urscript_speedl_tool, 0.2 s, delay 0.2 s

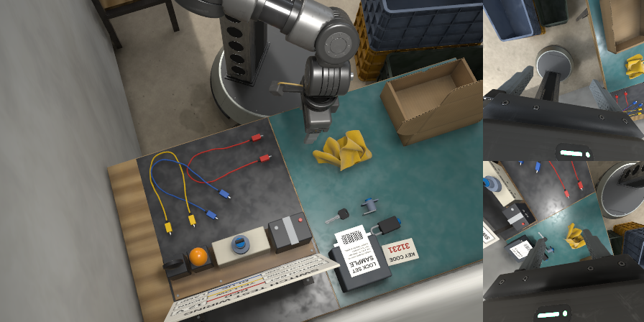R 103 987 435, -9 100 0, -7 0 100, 73. L 404 929 906, 0 100 0, -34 0 -94, 110. Base. Camera 1301, -4 94 33, 100 4 0

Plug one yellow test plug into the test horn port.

speedl(in_tool([0.170, -0.009, 0.101, 0.09, 0.18, -0.64]), a=5) # right
rq_move(121) # right
speedl(in_tool([0.000, 0.000, 0.000, 0.00, 0.00, 0.00]), a=5) # left
rq_move(0) # left
set_base([0.000, 0.000, 0.00])
